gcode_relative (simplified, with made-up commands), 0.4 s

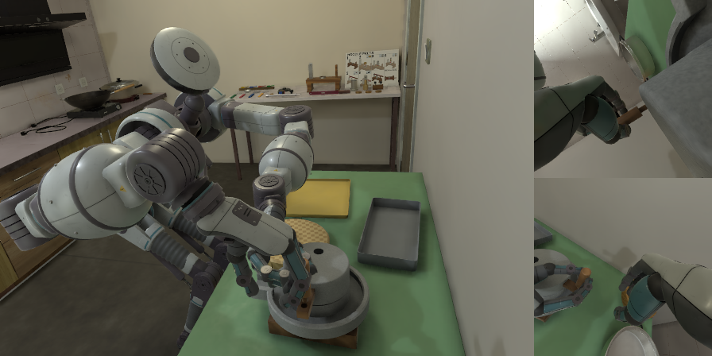R 672 -741 277, 0 0 -100, 100 3 0, 37, tips 21 29 153, 30 87 154, 5 87 155. L 694 -628 214, 84 -55 -7, 55 83 9, 20, tips 21 -38 153, 30 -79 154, 5 -77 154. Camera 841 -1159 678, -31 85 -42, 95 29 -10

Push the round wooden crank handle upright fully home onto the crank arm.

T1 G91 G1 X0.0 Y-0.1 Z0.0 A0.0 B0.0 C0.0 S37.5
T2 G91 G1 X-0.5 Y-2.1 Z-0.1 A-0.2 B-0.6 C-0.3 S5.0
